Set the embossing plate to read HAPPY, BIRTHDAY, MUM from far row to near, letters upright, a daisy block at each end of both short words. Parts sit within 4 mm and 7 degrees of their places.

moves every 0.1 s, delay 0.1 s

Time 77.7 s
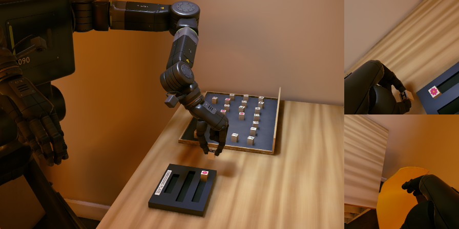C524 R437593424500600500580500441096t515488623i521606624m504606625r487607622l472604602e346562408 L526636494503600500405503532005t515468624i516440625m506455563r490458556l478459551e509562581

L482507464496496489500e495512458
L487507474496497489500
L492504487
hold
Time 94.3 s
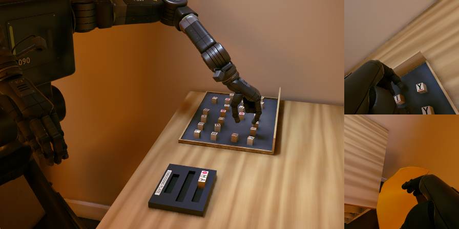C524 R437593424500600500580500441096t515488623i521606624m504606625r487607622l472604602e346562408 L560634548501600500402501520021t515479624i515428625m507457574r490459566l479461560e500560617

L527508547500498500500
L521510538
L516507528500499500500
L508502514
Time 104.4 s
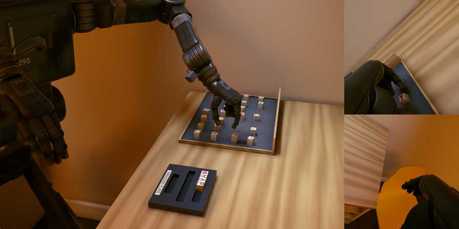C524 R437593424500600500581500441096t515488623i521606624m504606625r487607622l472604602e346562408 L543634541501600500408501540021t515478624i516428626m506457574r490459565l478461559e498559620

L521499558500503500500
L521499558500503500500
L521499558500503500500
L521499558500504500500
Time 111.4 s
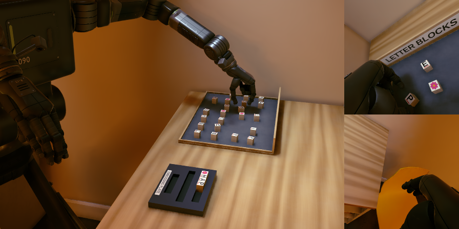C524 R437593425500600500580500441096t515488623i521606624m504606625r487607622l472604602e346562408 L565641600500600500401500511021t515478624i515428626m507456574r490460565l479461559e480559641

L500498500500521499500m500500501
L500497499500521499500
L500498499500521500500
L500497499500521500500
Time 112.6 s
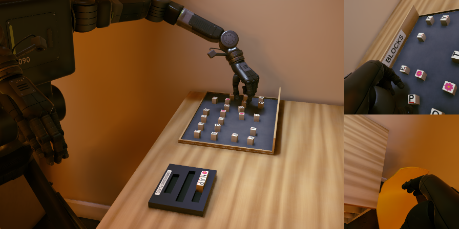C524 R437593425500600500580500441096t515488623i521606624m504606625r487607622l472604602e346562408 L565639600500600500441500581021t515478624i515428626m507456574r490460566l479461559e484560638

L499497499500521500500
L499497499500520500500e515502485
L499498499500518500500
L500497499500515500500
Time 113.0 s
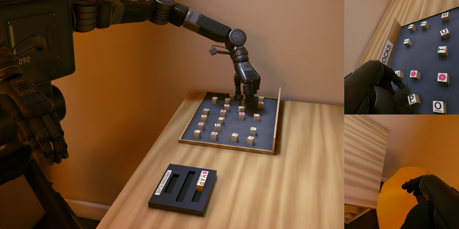C524 R437593425500600500580500441096t515488623i521606624m504606625r487607622l472604602e346562408 L565639600500600500466500594021t515478624i515428626m507456574r490460566l479461559e488562633

L499499499501509500500
hold
hold
L499499499500500500500
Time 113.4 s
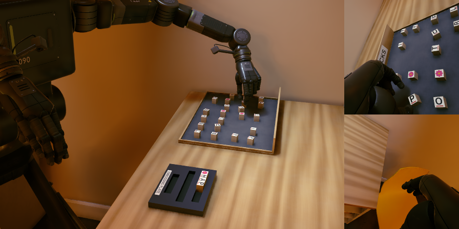C524 R437593425500600500580500441096t515488623i521606624m504606625r487607622l472604602e346562408 L565639600500600500476500597021t515478624i515428626m507456574r490460566l479461559e491562629

hold
hold
L498508500500501500500t500496500i500506500
L497516501
L497519501500501500500t500496500i500506500
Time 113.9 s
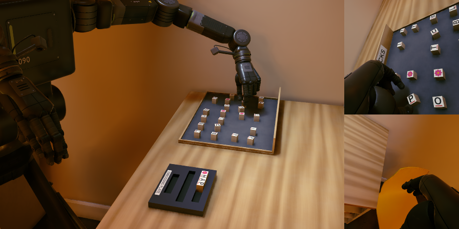C524 R437593425500600500580500441096t515488623i521606624m504606625r487607622l472604602e346562408 L564641600500600500477500597017t515476624i515431626m507456574r490460566l479461559e491563629

L498515501t500496500i500506500
L499508500i500506500
Lt500497500i501506500
Lt500496500i501506500
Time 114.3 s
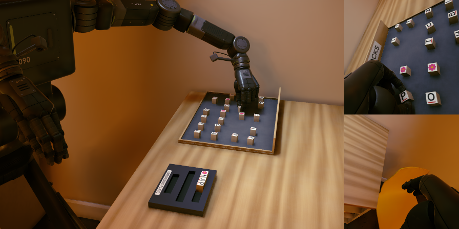C524 R437593425500600500580500441096t515488623i521606624m504606625r487607622l472604602e346562408 L564646600500600500477500597009t515472624i515438626m507456575r490460566l479461559e493565627

L499499499i501506500
Lt500498500i500504499
L499498499t501493498i501508497m500500498r500500499l500500499
L499495500t501487496i502513495m500500497r500500497l501500497
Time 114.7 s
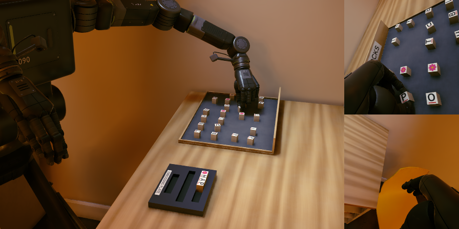C524 R437593425500600500580500441096t515488623i521606624m504606625r487607622l472604602e346562408 L564646600500600500477500597007t515471625i516442626m507456575r490460566l479461559e493565627

L499490498t501485495i502514494m500500497
L497483491500497500500t501484496i502515495m500500497r500500497
L493478482500494500500t501485496m500500497r500500497l500500498
L489475472500491500500m500500497l500500498
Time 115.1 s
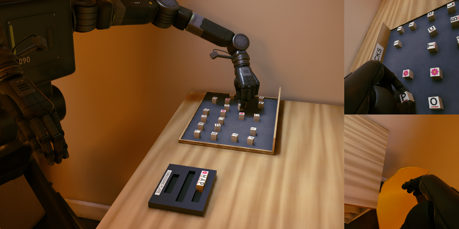C524 R437593425500600500580500441096t515488623i521606624m504606625r487607622l472604602e346562408 L563642598500600500475500597006t515470624i516442626m507456571r491460562l479461557e491564629

L486477462500490500500m500500497r500500497l500500498
L483484453500488500500m500500497r500500497l500499498
L481492447500488500500
L480497444499487500500m500500497r499499498l500499498
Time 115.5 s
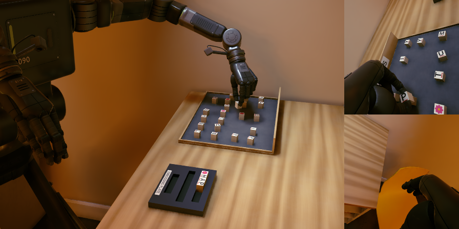C524 R436593425500600500580500441096t515488623i521606624m504606625r487607622l472604602e346562408 L558635584500600500462500592006t515470624i516442626m507456567r491460559l479460554e486560635

L480498444499488500500
L479499443500487500500
L479499443500487500500m500499498r500499499l500499499
L480499444500487500500
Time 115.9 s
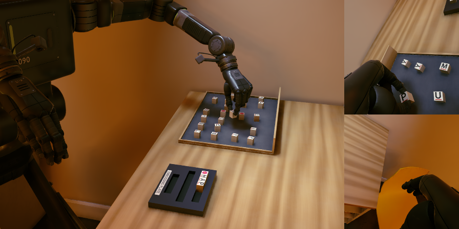C524 R437593425500600500580500441096t515488623i521606624m504606625r487607622l472604602e346562408 L550635562500600501447500585006t515470624i516442626m507456565r490459557l478459552e487559635

L480499445500488500500
L480499444500488500500m500500499r500498499
L480499445499487500500e522500469
L481499445499487500500
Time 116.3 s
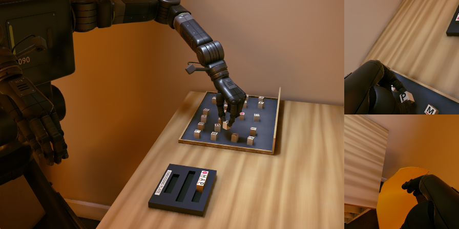C524 R437593425500600500580500441096t515488623i521606624m504606625r487607622l472604602e346562408 L542635540500600500434500575006t515470624i516442626m507455563r490458556l478458552e493560627

L481499444500487500500
L480500444500487500500
L480499444500487500500
L480499445500487500500
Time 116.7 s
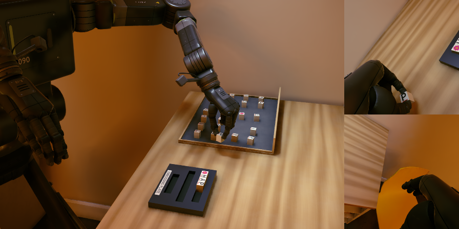C524 R437593424500600500580500441096t515488623i521606624m504606625r487607622l472604602e346562408 L535635519500600500422500563006t515470624i516442626m507455563r490457556l478458551e502562611

L480499446500487500500e515506442
L479499445500488499500
L480499445500488499500
L480500445499488498500
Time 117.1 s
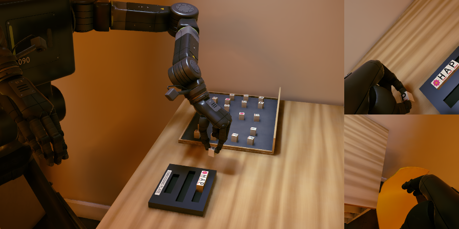C524 R437593424500600500580500441096t515488623i521606624m504606625r487607622l472604602e346562408 L528635497500600500413500550006t515470624i516442626m507455563r490457556l478458551e508565590

L479502446499488497500e497509436
L480504450497489493500e492510438
L481506454496490490500e488512443
L484507465496491488500e486514454
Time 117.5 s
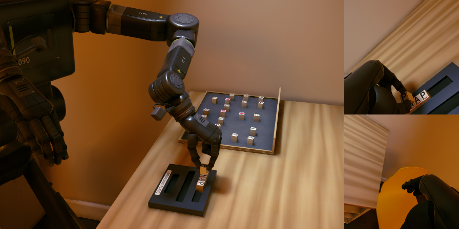C524 R437593424500600500580500441096t515488623i521606624m504606625r487607622l472604602e346562408 L520636476506600498407506535006t515470624i516442626m507455563r490457556l478458551e507569565

L488507474496493489500e487513464
L493504486497496493500
hold
hold
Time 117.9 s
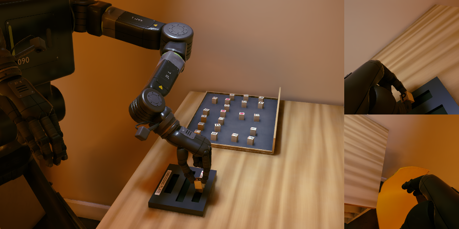C524 R436593424500600500580500441096t515488623i521606624m504606625r487607622l472604602e346562408 L516639467518598495406519527006t515470624i516442626m507455563r490457556l478458551e503573551

hold
hold
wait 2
L500499503
hold
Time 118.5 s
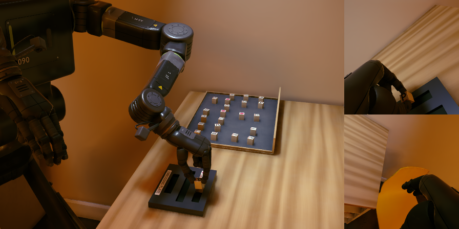C524 R436593424500600500580500441096t515488623i521606624m504606625r487607622l472604602e346562408 L516639467518598495406519527006t515470624i516442626m507455563r490457556l478458551e503573551

hold
hold
L500505502499497498500
L500510502499496497500
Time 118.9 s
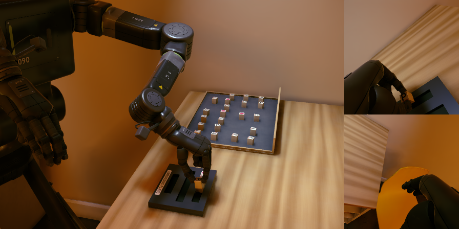C524 R436593424500600500580500441096t515488623i521606624m504606625r487607622l472604602e346562408 L517639467518598495406519527006t515470624i516442626m507455563r490457556l478458551e503573551

L499512503499497498500
L499508503
L498504503
hold
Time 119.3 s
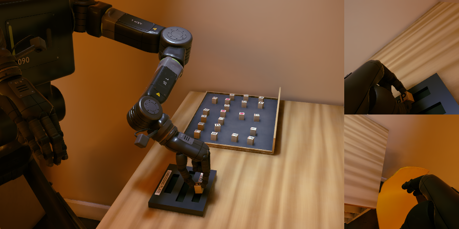C524 R436593424500600500580500441096t515488623i521606624m504606625r487607622l472604602e346562408 L517643468520598494405521523006t515470624i516442626m507455563r490457556l478458551e502576550

L499501502501499503500
L501501501501500506500
L503503500502500510500
L504504501503500512500
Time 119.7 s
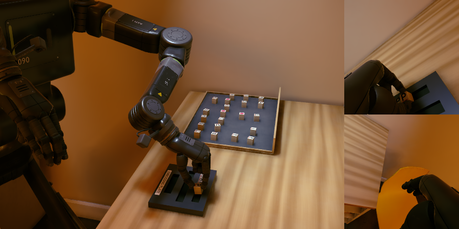C524 R436593424500600500580500441096t515488623i521606624m504606625r487607622l472604602e346562408 L516644468516599496404516523006t515469624i516442626m507455563r490457556l478458551e502577550

L504504501503500511500
L503503501502500508500
hold
hold
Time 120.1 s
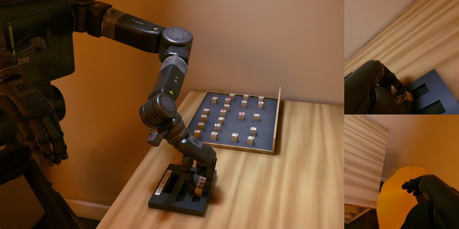C524 R436593424500600500580500441096t515488623i521606624m504606625r487607622l472604602e346562408 L517646468503600499403503523006t515470624i516442626m507455563r490457556l478458551e502577551

hold
Lt501493498i501508497
L500501502t500499500i500499500
Lt500501500
Lt500502500i500499500
L499499502t500503500i500498500e501496499
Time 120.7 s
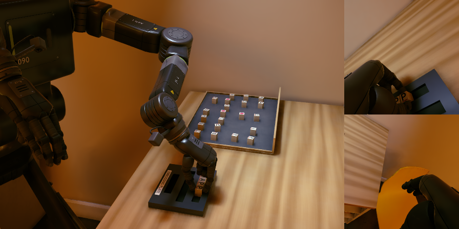C524 R436593424500600500580500441096t515488623i521606624m504606625r487607622l472604602e346562408 L517646468502600499403502523008t515471624i516441626m507455563r490457556l478458551e502577551

L498495502t500503500i499497500
L498489502t500509500i499488499m500502503r500501504l500501501
L499482503t500509500i499487499m500501504l501503503
L504479508500501500500t500505500i500491499m500501508r500502507l501502505
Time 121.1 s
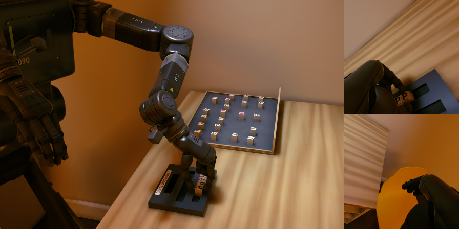C524 R437593424500600500581500441096t515488623i521606624m504606625r487607622l472604602e346562408 L517643468502600499403502523017t515477624i515433626m507456564r490458558l478459552e503575551

L509479516500502500500t501500500i500497500l500501503
L516482526500503500500t500498500m499500506r500499503l500500502
L522484534500504501500m499500504r500500502l500500502e511486537
L527490543501504501500i500501500r500500502e510488545
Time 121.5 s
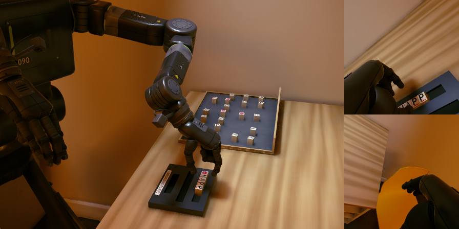C524 R436593424500600500580500441096t515488623i521606624m504606625r487607622l472604602e346562408 L521636475502600499403503526022t515479624i515427625m506457572r490459563l478461556e505571557

L530495547500504501500r500501502e508490549
L530499550500504500500l500500502e505494551
L532499550500504500500e502493550
R500498501 L531498549500504500500
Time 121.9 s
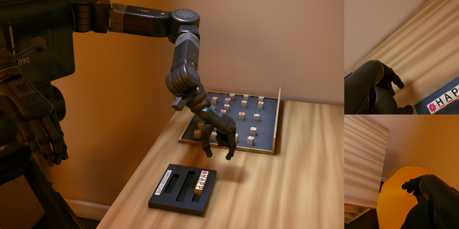C524 R437593424500600500580500441096t515488623i521606624m504606625r487607622l472604602e346562408 L533635493502600500405502531021t515478624i515428625m506457574r490459566l478461559e509567576

L531499549500504501500
L531499550500504501500
L531499550500504501500
L531499549500504500500e490492539
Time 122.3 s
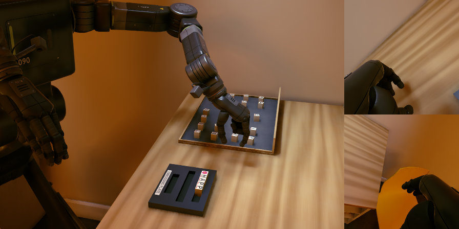C524 R437593424500600500580500441096t515488623i521606624m504606625r487607622l472604602e346562408 L545635512501600500407501537021t515478624i515428625m506457574r490459566l478461559e507566594

L531500549500504500500
L529504546500504500500
L526509542500504500500
L521510534500504500500
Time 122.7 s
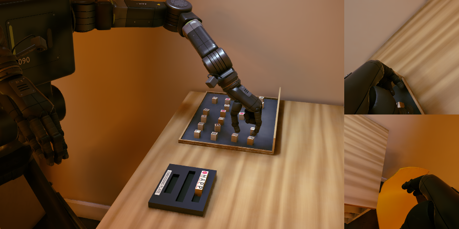C524 R437593424500600500580500441096t515488623i521606624m504606625r487607622l472604602e346562408 L556636530500600500409500542021t515478624i515428625m506457574r490459566l478461559e503563608

L516507525500503500500
L508503513
hold
hold
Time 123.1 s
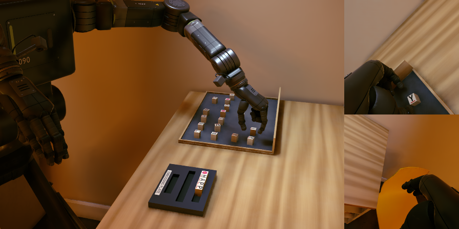C524 R437593425500600500580500441096t515488623i521606624m504606625r487607622l472604602e346562408 L562639539500600500411500545021t515478624i515428625m506457574r490459566l478461559e501564613

hold
L499499500
hold
L499499499
hold
L499499499
hold
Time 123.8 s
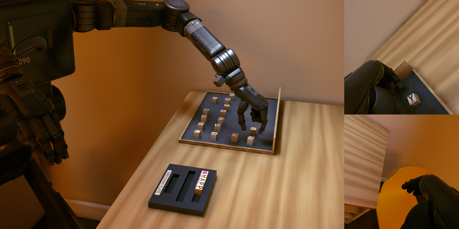C524 R437593424500600500580500441096t515488623i521606624m504606625r487607622l472604602e346562408 L562639538500600500411500545021t515478624i515428625m506457574r490459566l478461559e501564613

hold
L499508500500501500500t500495500i500505500
L499517500500502500500
L499520501i500505500
L499515501500501500500t500496500i500505500
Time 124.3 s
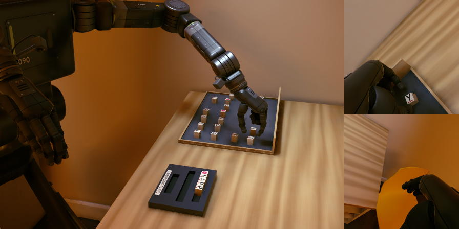C524 R437593424500600500580500441096t515488623i521606624m504606625r487607622l472604602e346562408 L562642538500600500411500546016t515475624i515431625m506457574r490459566l478461559e501565612

L499508500t500496500i500505500
Lt500496500i500505500
Lt500496500i500505500
Lt500496500i500505500
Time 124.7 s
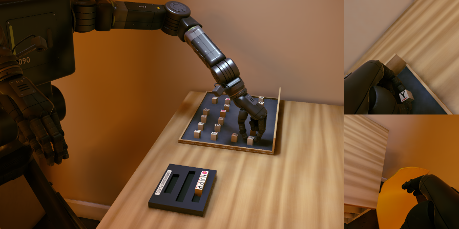C524 R437593424500600500580500441096t515488623i521606624m504606625r487607622l472604602e346562408 L562646538500600500412500547009t515470624i515436626m506457574r490459566l478461559e502567611

Lt500496500i501506500
L500498500i501504499
L500495500t501492498i502509497m500500498r500500498l501500499e501495499
L499490499t502486495i502513495m500500497r500500497l501499497
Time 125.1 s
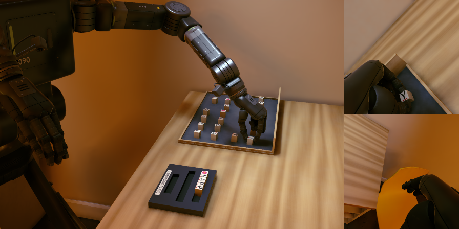C524 R437593424500600500580500441096t515488623i521606624m504606625r487607622l472604602e346562408 L562646538500600500412500547006t515469625i516439626m506457574r490459566l478461559e502567611

L494483492500499500500t502485495i502513495
L489478485500498500500t502484495i502515495m500500497r500500497l501500497
L483476473500497500500m500500497r500500497l500500498
L477477464500497500500m500500497l500500498
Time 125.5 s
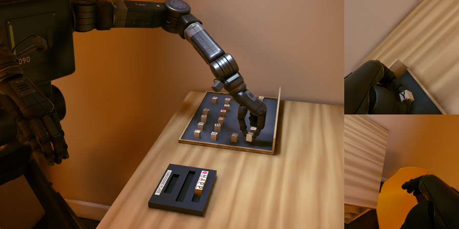C524 R437593424500600500580500441096t515488623i521606624m504606625r487607622l472604602e346562408 L560641536500600500411500545004t515468624i516440625m506456571r490459562l479460556e502565611

L472484455500497500500m500500497r500500497l500500498
L468492451500496500500e511501468
L467498448500496500500m500500497r500499497l500499498e512502460
L467499447500496500500e511502455
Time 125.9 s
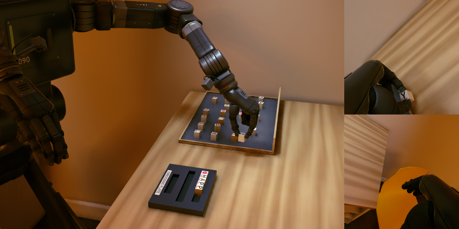C524 R437593424500600500580500441096t515488623i521606624m504606625r487607622l472604602e346562408 L550635520500600500409500541004t515468624i516440626m506456567r491460559l479460554e505564603

L467499447500496500500m500500497l500499498
L467499448501496500500r499499499
L467499449501496500500
L466499448500496500500m500499498r499499499l500499499e500505446
